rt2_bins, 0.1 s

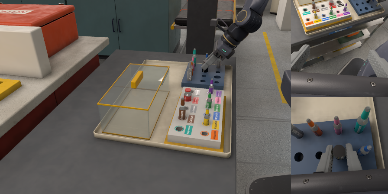R 423 -294 852, 56 -23 -79, -38 -93 0, 23. L 273 217 1082, 43 -61 -66, -77 -63 7, 110. Camera 745 650 1287, -7 -86 -51, -99 11 -4

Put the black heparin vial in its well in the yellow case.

0 128 128 129 128 128 128 211 128 128 128 128 128 128 0
